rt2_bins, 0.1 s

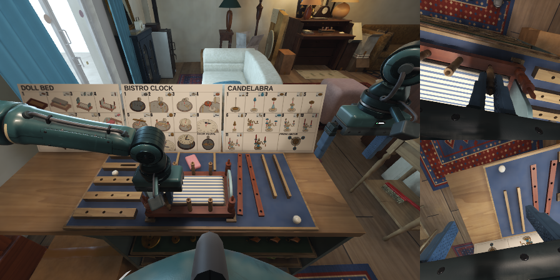R 401 -331 265, 0 -1 -100, 2 100 -1, 110. L 358 123 123, 0 0 -100, 0 100 0, 13. Base. Head 0 41. Camera 113 0 560, 75 0 -66, 0 -100 0

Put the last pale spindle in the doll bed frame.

0 128 128 128 128 128 128 0 128 128 127 128 128 128 255 128 128 128 128 128
